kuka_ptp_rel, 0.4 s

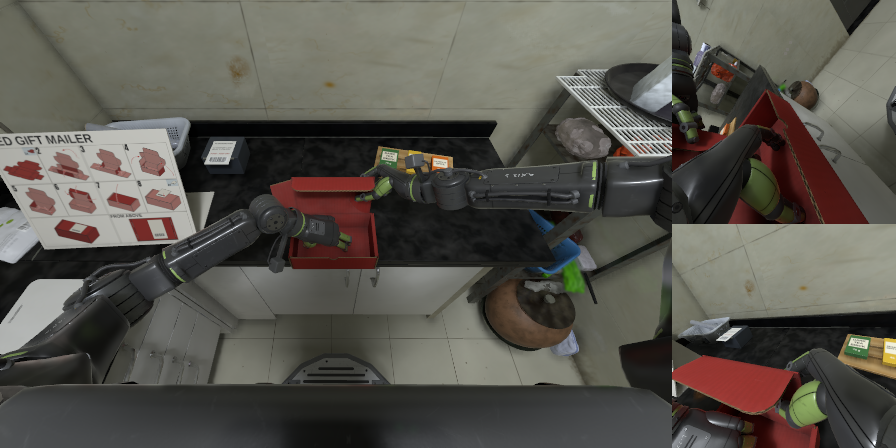R joints 90 44 -122 101 -5 -6 156, 517 -55 935, -8 76 -64, 100 10 0, 4, tips 15 37 123, 24 56 125, 7 55 124, -10 43 56, -22 42 51. L joints 38 31 -60 98 63 -55 -46, 438 28 809, 25 -3 -97, 1 100 -3, 87, tips 12 4 124, 22 -99 125, 7 -98 125, -10 -41 64, -21 -39 59. Torso joints 453. Base. Head 0 55. Camera 92 0 1411, 57 0 -82, 0 -100 0

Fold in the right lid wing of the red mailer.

R: PTP_REL {A1 -0.87, A2 1.19, A3 1.14, A4 0.90, A5 5.98, A6 -0.19, A7 -7.04}
R: GRIP(9.5)
R: SET_thumb({thumb_x -0.4, thumb_y -13.4, thumb_z 3.8})
R: SET_index({index_x 1.1, index_y 7.5, index_z 2.2})
R: SET_middle({middle_x 0.4, middle_y 6.6, middle_z 1.9})
L: PTP_REL {A1 -0.03, A2 -0.01, A3 -0.02, A4 -0.08, A5 0.01, A6 0.07, A7 -0.07}
L: GRIP(86.6)
